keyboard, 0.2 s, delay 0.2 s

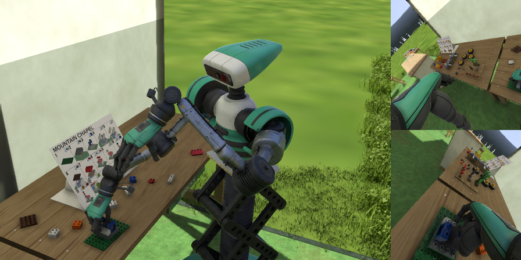R -330 980 1145, 1 100 1, -50 2 -87, 6, tips 18 32 106, 19 60 108, 6 45 63, -10 42 56, -22 42 51. L -151 559 945, 0 100 0, 86 0 50, 96, tips 15 12 123, 21 -106 124, 4 -106 125, -13 -107 122, -28 -104 102. Base. Camera 1798, 1 43 90, 100 -3 0

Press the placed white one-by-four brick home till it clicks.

R> r21 z13 thumb -1 -9 0 index -1 10 0 middle 0 -2 6 ring 0 -2 3 little 0 -1 3
